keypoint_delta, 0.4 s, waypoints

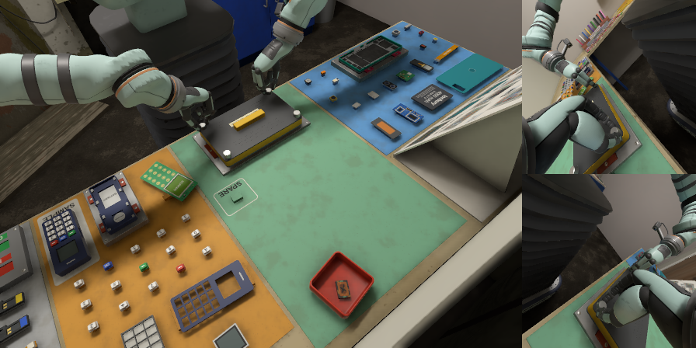R -167 456 482, -1 100 -1, 68 1 73, 3, tips 12 28 104, 14 50 105, 5 37 56. L -23 457 586, 1 100 0, 80 -1 60, 2, tips 14 -29 104, 13 -50 104, 5 -37 57. Base. Camera 500, -7 80 59, 100 9 0

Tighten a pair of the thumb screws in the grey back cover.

R500500500496499518502499486t504512496i501489496m500501497 L500500499498499484498499516t500488496i501510496m500500497 B500500500
